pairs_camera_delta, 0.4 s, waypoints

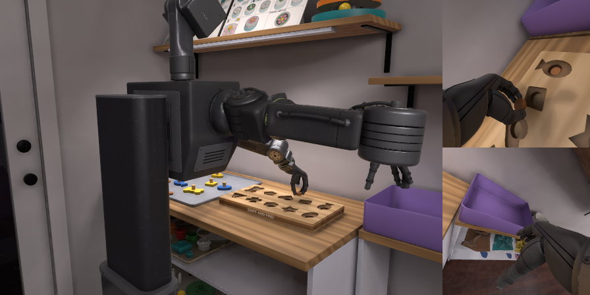R 430 98 914, 1 98 18, 97 -5 23, 81, tips 13 -10 103, 18 89 104, 3 90 105, -11 90 102, -24 88 86. L 302 174 1350, 0 98 18, -88 9 -46, 19, tips 12 -23 104, 20 -55 105, 5 -55 105, -8 -36 47, -18 -35 43. Base. Camera 480, -1 -98 -18

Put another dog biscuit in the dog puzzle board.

R: position x=-1 y=+0 z=+1 | L: position x=+22 y=+23 z=-16 rotation rx=-0.2 ry=+2.9 rz=+0.0 grip=-14 thumb thumb_x=+2 thumb_y=-10 thumb_z=-2 index index_x=-1 index_y=+6 index_z=-2 middle middle_x=+0 middle_y=+5 middle_z=-2 ring ring_x=+0 ring_y=+1 ring_z=+1 little little_x=+1 little_y=+1 little_z=+1 | base forward=-1 left=+0 turn_left=+0.0
